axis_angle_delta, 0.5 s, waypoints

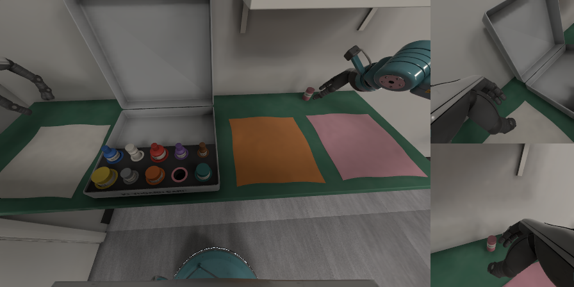R 674 -373 74, 36 37 -86, 72 -70 0, 47, tips 15 16 125, 21 77 126, 5 78 125. L 524 437 152, -3 -21 -98, -99 15 0, 43, tips 15 -18 124, 21 -76 126, 4 -76 126. Base. Camera 234 0 375, 59 0 -81, 0 -100 0

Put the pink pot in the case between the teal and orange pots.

right position: 4.2 -1.6 -0.4; rotation: 0.01 -0.01 -1.00 3.8; thumb: 0.0 0.0 0.0; index: 0.0 0.0 0.0; middle: 0.0 0.0 0.0
left position: 0.0 0.0 0.0; thumb: 0.0 0.0 0.0; index: 0.0 0.0 0.0; middle: 0.0 0.0 0.0
base: 0.0 0.0 0.0
